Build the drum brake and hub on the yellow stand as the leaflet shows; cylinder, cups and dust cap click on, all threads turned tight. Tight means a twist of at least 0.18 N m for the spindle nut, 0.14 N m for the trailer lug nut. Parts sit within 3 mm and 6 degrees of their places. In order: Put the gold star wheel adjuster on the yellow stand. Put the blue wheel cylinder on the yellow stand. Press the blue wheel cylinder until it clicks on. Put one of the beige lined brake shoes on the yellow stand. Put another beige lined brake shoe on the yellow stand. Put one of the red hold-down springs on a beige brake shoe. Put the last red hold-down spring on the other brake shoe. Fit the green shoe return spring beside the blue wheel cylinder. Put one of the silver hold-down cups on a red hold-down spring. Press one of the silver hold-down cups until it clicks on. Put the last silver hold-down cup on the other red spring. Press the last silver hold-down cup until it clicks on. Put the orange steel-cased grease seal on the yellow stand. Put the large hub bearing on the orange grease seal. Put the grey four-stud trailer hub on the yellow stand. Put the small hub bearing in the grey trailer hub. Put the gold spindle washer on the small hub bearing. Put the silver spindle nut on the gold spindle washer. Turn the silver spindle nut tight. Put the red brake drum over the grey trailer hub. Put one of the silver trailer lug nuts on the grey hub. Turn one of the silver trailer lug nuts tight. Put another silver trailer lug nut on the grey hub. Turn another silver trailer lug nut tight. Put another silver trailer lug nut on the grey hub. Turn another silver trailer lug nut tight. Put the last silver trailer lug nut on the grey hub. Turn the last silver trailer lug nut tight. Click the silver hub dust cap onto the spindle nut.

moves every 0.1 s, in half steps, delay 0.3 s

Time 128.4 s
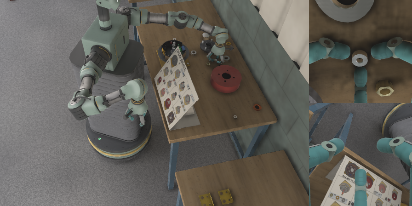C553 R479812461500600500462500592050t500467647i529516647m471517647e413777453 L607880631500600500553500415030t500523633i520489633m480489632e540805650

hold
L492498503
hold
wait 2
L494498502
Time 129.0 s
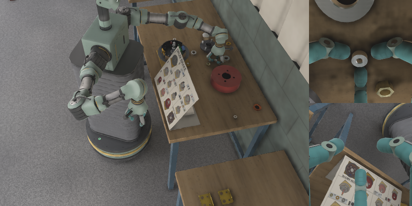C553 R479812461500600500462500592050t500467647i529516647m471517647e413777453 L607880631500600500553500415030t500523633i520489633m480489632e540805650

hold
hold
Lt500494500i495502500m504502500
hold
Lt500495500i496502500m504502500
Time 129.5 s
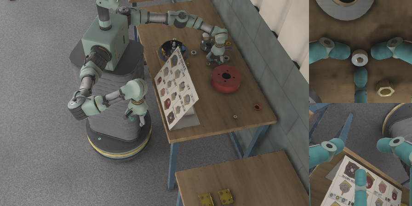C553 R479812461500600500462500592050t500467647i529516647m471517647e413777453 L606880631500600500553500415030t500523633i520489633m480489632e540805651

Lt500497500i496503500m504502500
Lt500497500i496503500m504502500
Lt500497500i496503500m504502500
Lt500500499i499501499m501501499
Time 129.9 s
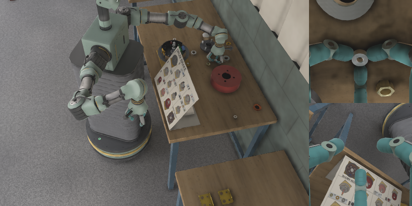C553 R479812461500600500462500592050t500467647i529516647m471517647e413777453 L606880631500600500553500415019t500517633i515491633m485491632e540805651

Lt500499498i496502497m503502497
Lt500497497i494503496m505503496
hold
L494494502i495503497
L494486502
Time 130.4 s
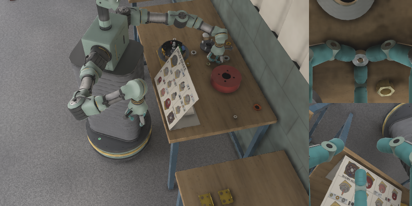C553 R479812461500600500462500592050t500467647i529516647m471517647e413777453 L606880631500600500553500415016t500517632i514492633m486492632e540805651

L496476502
L496464502m504501498
L494456502
L494450502
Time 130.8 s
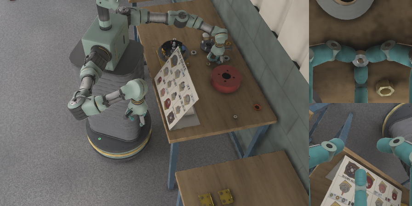C553 R479812461500600500462500592050t500467647i529516647m471517647e413777453 L606879631500600500553500415015t500516632i513493632m486493632e540804652

L496458502
L496474502
hold
hold
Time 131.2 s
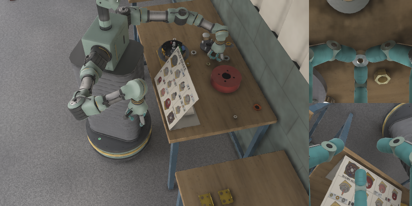C553 R479812461500600500462500592050t500467647i529516647m471517647e413777453 L606873631500600500553500415015t500516632i513493632m486493632e540800654

hold
L484470505500498500500
L471444510500494500500
L447428519500490500500
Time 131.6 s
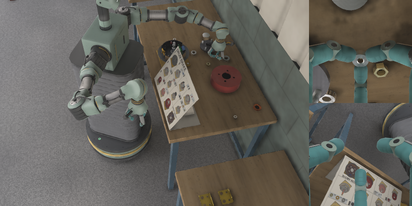C553 R479812461500600500462500592050t500467647i529516647m471517647e413777453 L606870631500600500553500415015t500516632i513493632m486493632e540798654

L423432525498488500500
L404440530498486500500
L392444533498484500500
L386448533500482502500
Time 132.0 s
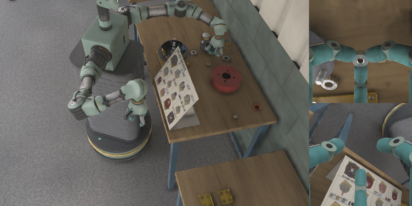C553 R479812461500600500462500592050t500467647i529516647m471517647e413777453 L601862633500600500556500417015t500516632i513493632m486493632e539792662

L382452534500482502500
L380454534500482502500
L380456536500484502500
L380456536500484502500
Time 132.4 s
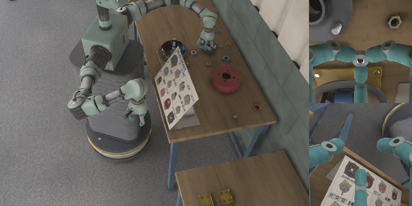C553 R479812461500600500462500592050t500467647i529516647m471517647e413777453 L581852639501600500565499424015t500516632i513493632m486493632e529781687

L380456536500484502500
L380456536500482502500
L380458534500482502500
L380466534500482502500e440500560
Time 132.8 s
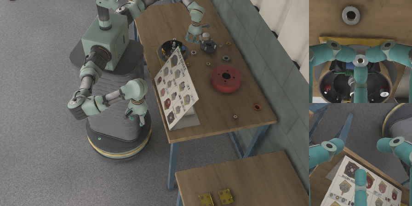C553 R479812461500600500462500592050t500467647i529516647m471517647e413777453 L560844645501600500572499431015t500516632i513493632m486493632e519778703

L380478536500484502500
L390510533500484502500
L410548528500484502500
L439572518500486502500
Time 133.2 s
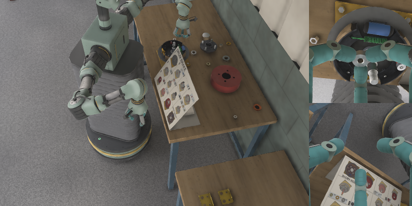C553 R479812461500600500462500592050t500467647i529516647m471517647e413777453 L542839650501600500579499438015t500516632i513493632m486493632e510778712

L467578510
L486558503
hold
L498508500
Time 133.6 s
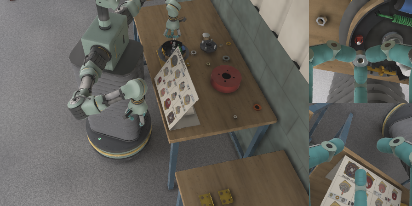C553 R479812462500600500462500592050t500467647i529516647m471517647e413777453 L528847655501600500584500446015t500516632i513493632m486493632e502784720

hold
hold
hold
hold
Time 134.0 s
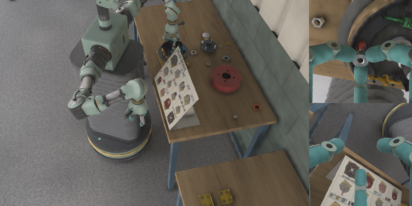C553 R479812461500600500462500592050t500467647i529516647m471517647e413777453 L527852655500600500584500446015t500516632i513493632m486493632e502787720

hold
L500498500t500498499i495504496m504502498
L502498500
hold
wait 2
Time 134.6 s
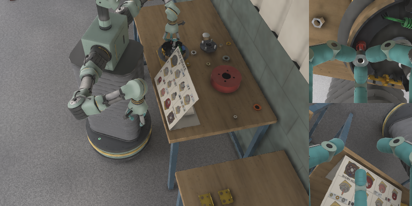C553 R479812461500600500462500592050t500467647i529516647m471517647e413777453 L528853655500600500584500446015t500516632i513493632m486493632e502787720

L498498500
L498504500
L496510500
L496518502
L498520502
L498516502
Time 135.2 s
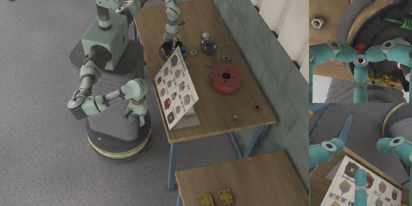C553 R479812461500600500462500592050t500467647i529516647m471517647e413777453 L528853655500600500584500446015t500516632i513493632m486493632e502787720

hold
hold
hold
Lt500499500i498501499m502501499
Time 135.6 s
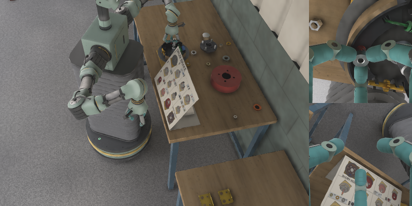C553 R479812461500600500462500592050t500467647i529516647m471517647e413777453 L528856655500600500584500446015t500516632i513493632m486493632e502788720

L498496502t500499500i499500500m501500500
L498488502t500501500i501499500m499499500
L498480502t500503500i502499500m498498500
Lt500504499i503499499m497498499
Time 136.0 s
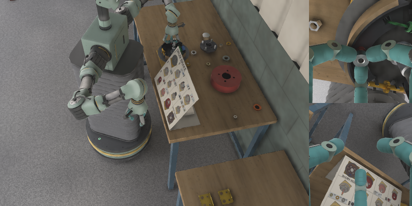C553 R479812461500600500462500592050t500467647i529516647m471517647e413777453 L528856655500600500584500446015t500517632i513493631m486493632e502788720

Lm498499500
L498496500t500501500i502498500m498499500
Li502498501
Lm499499501
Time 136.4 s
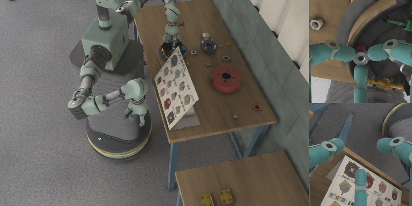C553 R479812461500600500462500592050t500467647i529516647m471517647e413777453 L528854655500600500584500446022t500520632i516492631m484491632e502788720

Li501499501
Lt500495501i496502501m504502501
Lt500495500
Lt500495500i496502500m505502500
Lt500496500i495502500m505502500
Lt500499500i498501500m501501500
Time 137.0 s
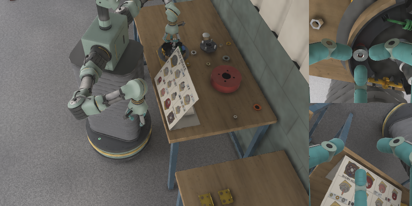C553 R479812461500600500462500592050t500467647i529516647m471517647e413777453 L528854655500600500584500446023t500519633i517490632m483491633e502788720

Lt500495496i491505494m509505494
Lt500498500i498501500m501501500
Lt500494497i492505495m508505494
L498502502t500501502i502499502m498499502
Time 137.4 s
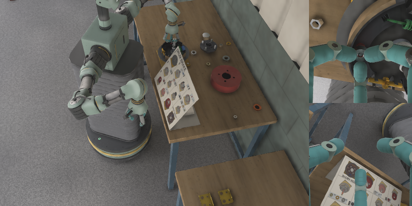C553 R479812461500600500462500592050t500467647i529516647m471517647e413777453 L528854655500600500584500446012t500514633i512493633m488493633e502788720

L498510502m497498502
L498520502
L498524500
L498530502i502499502m498499502
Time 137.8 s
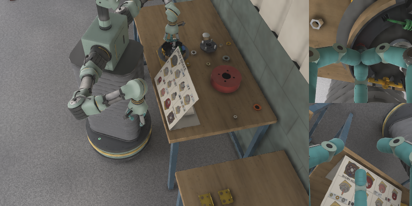C553 R479812461500600500462500592050t500467647i529516647m471517647e413777453 L528854655500600500584500446001t500510631i507496630m493497630e502788720

L498536502i501499502m498499502
L496538502t500498500i496502499m503502499
Lt500494498i490506495m509506495
L496536502500500504500t500488493i483511488m516511488
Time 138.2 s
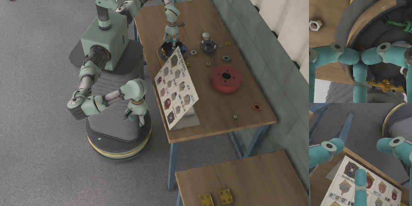C553 R479812461500600500462500592050t500467647i529516647m471517647e413777453 L528856655501600500584499446005t500511630i510494630m491494629e502788720

Lt500483490i478514481m520513482
L492532505t500485491i478514482m519512483
Lt500486492i479513483m518511484
L492530505t500487492i480513484m518511485
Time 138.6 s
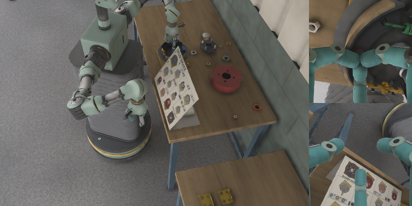C553 R479812461500600500462500592050t500467647i529516647m471517647e414776453 L528857654501600500584499446000t500508627i508494626m495496626e503789720

L494520504t500491496i485510490m513508491
L492508505t500500502i496503500m502502501e498498502
L494486504t500506505i504498505m493497505e496490502
L494462502t500507505i506497505m492496505e494484504
L496428502t500508505e494474500
L496402500t500503502
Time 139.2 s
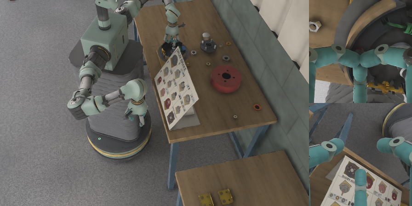C553 R479812461500600500462500592050t500467647i529516647m471517647e413777453 L528856655501600500584500446000t500508628i507495628m495497627e503788720

L496400500m499499501
L496414500
L498444500
hold
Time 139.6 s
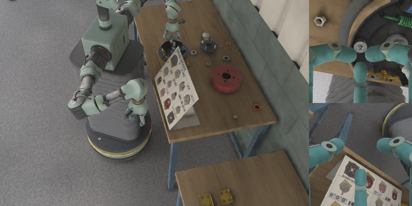C553 R479812462500600500462500592050t500467647i529516647m471517647e413777453 L528845655500600500584500446014t500516633i513493632m487493632e501783720

hold
hold
hold
hold
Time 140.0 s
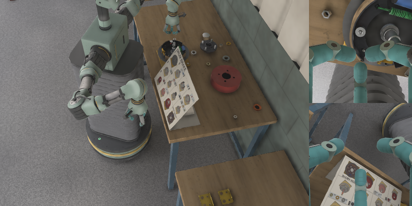C553 R479812461500600500462500592050t500467647i529516647m471517647e413777453 L528836655500600500584500446014t500515633i513492632m487492632e501781720

Lt500508506i507496507m493496507
Lt500528515i524486516m475486516
Lt500551515i543475516m457475516
Lt500550507i544475507m456475507
Lt500538498i535480498m465480498
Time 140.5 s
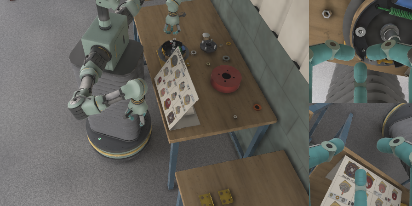C553 R479812461500600500462500592050t500467647i529516647m471517647e413777453 L528836655500600500584500446035t500526641i522487641m478487641e501781720

L498498502m481489496
hold
Lt500502499
L500498506500498500500t500494500i497502500m503502500
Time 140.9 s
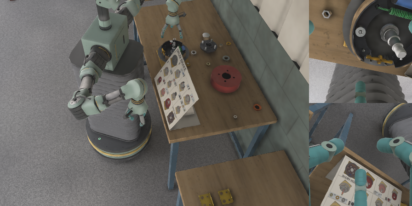C553 R479812461500600500462500592050t500467647i529516647m471517647e413777453 L528836655500600500584500446142t500580647i569461648m431460648e501781720

L506494530500488500500t500485500i490506500m510506500
L514490561500478500500i490506500
L522498593500466500500t500491499i491505499m509505499
L529510612500460500500t500495499i491505499m509505499
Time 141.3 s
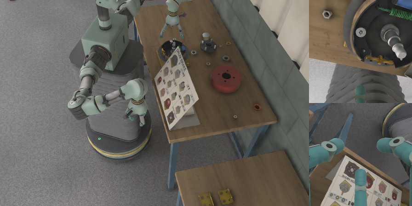C553 R479812461500600500462500592050t500467647i529516647m471517647e413777453 L528836655500600500585500447141t500578647i568461647m432461647e501781720

L532520622500456500500t500496500i491505500m509505500
L534524626500456500500t500496500i490506500m510506500
L532526626502454500500t500494500i489506500m510506500
L532526624502454500500t500492500i490506500m510506500
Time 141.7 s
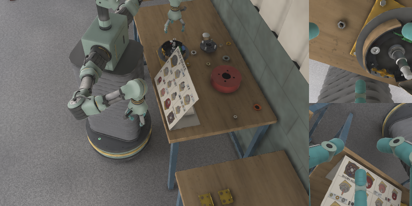C553 R479812462500600500462500592050t500467647i529516647m471517647e413777453 L532836671500600499593500465112t500564646i555468647m445468647e492787726

L532526624502454498500t500492500i490506500m510506500
L532524624502456498500t500492500i490506500m510506500
L532524626502456498500t500492500i491505500m509505500
L534526626502456500500t500492500i496502500m505502500
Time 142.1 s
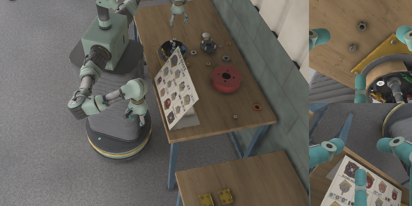C553 R479812462500600500462500592050t500467647i529516647m471517647e413777453 L539841695499600499600501495085t500555646i541476647m458476647e481796732

L534526624502454500500t500488500i497502500m504502500
L534524624502454500500t500496500i494503499m506503499
L532524622502454500500t500484497i476513492m523514492
L532524622502456500500t500498500i498501500m502501500
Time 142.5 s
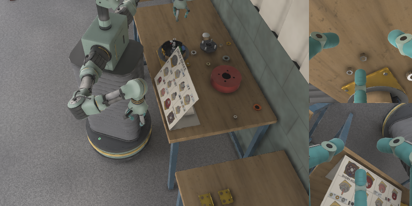C553 R479812462500600500462500592050t500467647i529516647m471517647e413777453 L545846716500600499598501521066t500544647i534480647m466480647e478798733

L532524622502456498500t500499501i507496502m493496502
L532522620502456498500m488493503
L529518606502460498500
L524514585502468500500i502499500
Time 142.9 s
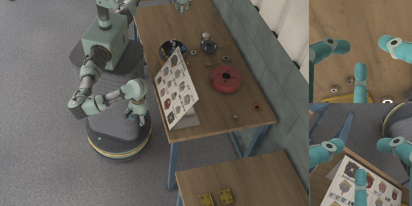C553 R479812462500600500462500592050t500467647i529516647m471517647e413777453 L551850735499600499590501544044t500536646i523486645m476486645e480797732

L513508553502480498500e543482477
hold
hold
L498496500502500500500
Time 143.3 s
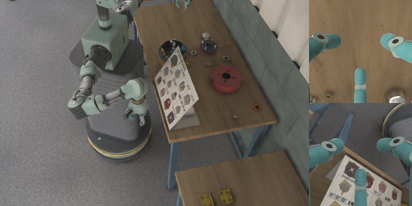C553 R479812462500600500462500592050t500467647i529516647m471517647e413777453 L556854753499600499578501563059t500538647i532481647m468481647e489794728

hold
hold
hold
hold
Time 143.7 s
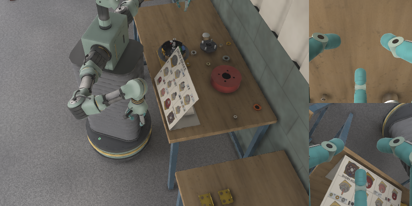C553 R479812462500600500462500592050t500467647i529516647m471517647e413776453 L556855755500600500576500565059t500538647i532481647m467481646e491792727

L496496498
L494496496
hold
hold
hold
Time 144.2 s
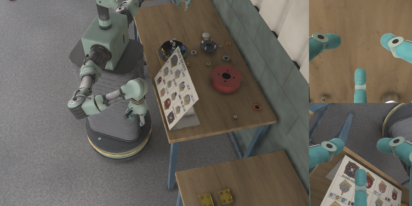C553 R479812462500600500462500592050t500467647i529516647m471517647e413776453 L556855755500600500576500564059t500538647i532481647m467481646e491792727

B500500499
B502498491
B504493475
B507488458
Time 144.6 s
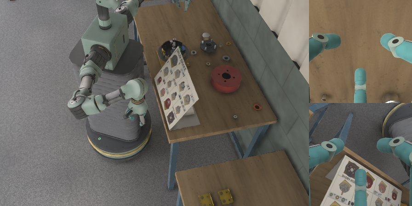C553 R479812462500600500462500592050t500467647i529516647m471517647e413776453 L556855754500600500576500564059t500538647i532481647m467481646e491793727

B510485444
B511483437
B511482435
B510483438
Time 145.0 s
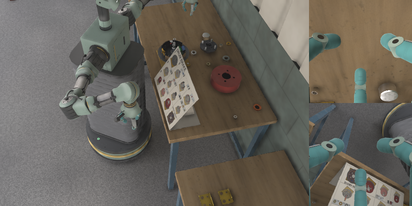C553 R465812452500600499473500596050t500467647i529516647m471517647e398776450 L574855734500600500583500555059t500538647i532481647m467481646e506793714

B509486447
B506489461
B503494479
B502498489
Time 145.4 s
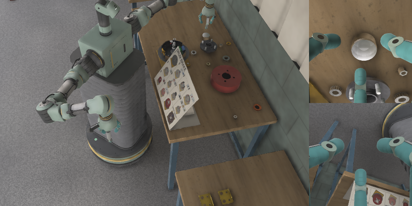C553 R442812438500600500489500599050t500467647i529516647m471517647e378776449 L596854699500600500591500541059t500538647i532481647m467481646e524793694

B506499483
B512497466
B517495450
B520494440
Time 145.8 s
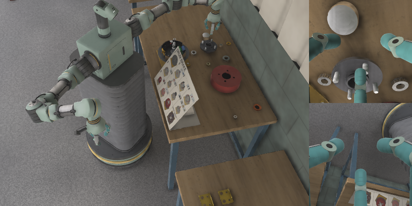C553 R430812435500600499496501600050t500467647i529516647m471517647e366776450 L604855683500600500594500534059t500538647i532481647m467481646e534793680

B521493436
B521493437
B518494445
B514496457
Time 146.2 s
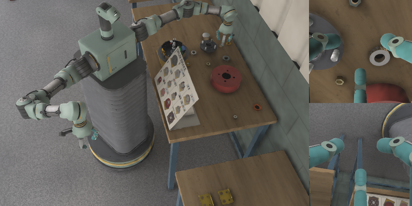C553 R414812429499600500511500599050t500467647i529516647m471517647e355776453 L622855650500600500598500520059t500538647i532481647m467481646e549792661

B508498474
hold
B500500499
B501501498
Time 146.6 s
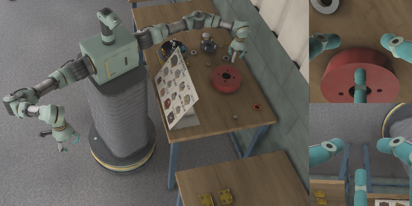C553 R394812426500600500526500597050t500467647i529516647m471517647e337776461 L634854612500600500600500505059t500538647i532481647m467481646e566793630

B502502495
B503503493
B504503492
B504503490
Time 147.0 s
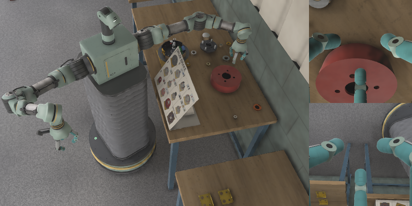C553 R394812428500600499527501596050t500467647i529516647m471517647e337776461 L634854611500600500600500504059t500538647i532481647m467481646e566793630

B505504489
B505505487
B506505486
B506505485
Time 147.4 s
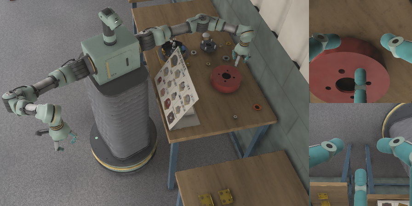C553 R392812427500600500529500596050t500467647i529516647m471517647e336776462 L638855605500600500600500501059t500538647i532481647m467481646e570793626

B506506484
B507506483
B507506483
B507506483
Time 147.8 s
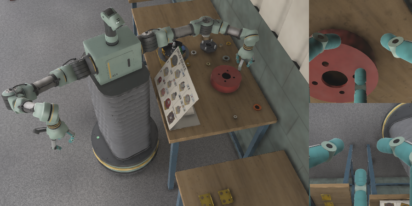C553 R390812428500600500533500594050t500467647i529516647m471517647e335776466 L642855595500600500600500497059t500538647i532481647m467481646e575793619

B507506483
B507506482
B507506482
B507506483
